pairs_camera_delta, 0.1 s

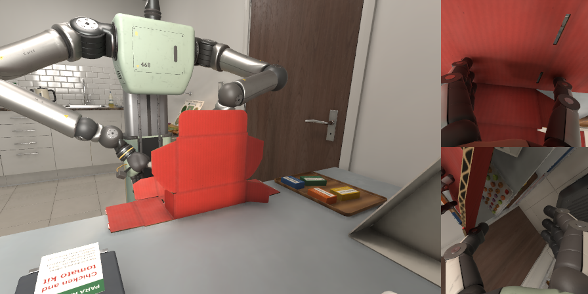R -211 140 817, 65 74 16, -74 58 34, 90, tips 0 -53 145, 23 54 147, 0 54 147, -23 54 147. L 15 146 730, 6 100 -3, 87 -4 50, 126, tips 0 76 145, 23 -73 147, 0 -74 146, -23 -74 147. Base. Camera 1146, 3 -97 -22

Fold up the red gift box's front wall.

R: position x=+8 y=-20 z=-15 rotation rx=+5.1 ry=+3.2 rz=+10.3 grip=+4 thumb thumb_x=+0 thumb_y=-4 thumb_z=+0 index index_x=+0 index_y=+0 index_z=+0 middle middle_x=+0 middle_y=+0 middle_z=+0 ring ring_x=+0 ring_y=+0 ring_z=+0 | L: position x=+0 y=+16 z=+6 rotation rx=-0.2 ry=+0.2 rz=+0.3 grip=-8 thumb thumb_x=+0 thumb_y=-24 thumb_z=+6 index index_x=+0 index_y=+31 index_z=+6 middle middle_x=+0 middle_y=+0 middle_z=+0 ring ring_x=+0 ring_y=+0 ring_z=+0 | base forward=+0 left=+0 turn_left=+0.0
